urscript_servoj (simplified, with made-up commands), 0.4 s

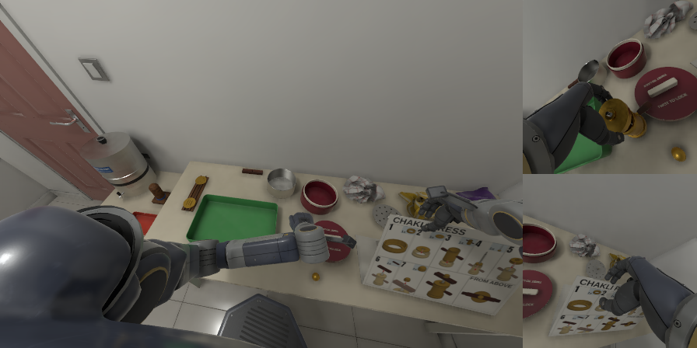R joints 75 68 -75 113 49 -84 41, 473 -325 313, 0 0 -100, 98 -21 0, 36, tips 15 21 124, 24 72 125, 6 72 125, -10 40 66, -21 39 59. L joints 1 22 -65 100 -15 -99 75, 394 -28 147, 0 -4 -100, -97 -25 1, 67, tips 15 -4 125, 24 -86 126, 6 -86 125, -10 -43 56, -22 -42 51. Torso joints 702. Base. Head 20 49. Camera 107 25 761, 62 23 -75, 35 -94 0
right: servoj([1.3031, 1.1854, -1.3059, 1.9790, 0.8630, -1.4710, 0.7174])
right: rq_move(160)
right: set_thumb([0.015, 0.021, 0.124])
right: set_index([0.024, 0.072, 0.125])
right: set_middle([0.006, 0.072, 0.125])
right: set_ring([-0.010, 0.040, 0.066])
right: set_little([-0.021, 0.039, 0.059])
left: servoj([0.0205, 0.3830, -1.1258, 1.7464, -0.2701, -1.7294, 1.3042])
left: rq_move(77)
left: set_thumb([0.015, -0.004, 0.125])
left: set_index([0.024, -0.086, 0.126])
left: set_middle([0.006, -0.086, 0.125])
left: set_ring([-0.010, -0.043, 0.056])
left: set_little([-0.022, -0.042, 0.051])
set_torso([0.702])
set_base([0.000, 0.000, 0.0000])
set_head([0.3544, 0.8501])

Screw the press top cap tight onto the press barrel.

right: servoj([1.2984, 1.1861, -1.3062, 1.9723, 0.8626, -1.4694, 0.7165])
right: set_thumb([0.015, 0.022, 0.124])
left: servoj([0.0283, 0.3682, -1.1300, 1.7229, -0.2805, -1.6971, 1.3081])
left: rq_move(117)
left: set_thumb([0.016, -0.026, 0.124])
left: set_index([0.023, -0.076, 0.125])
left: set_middle([0.006, -0.073, 0.123])
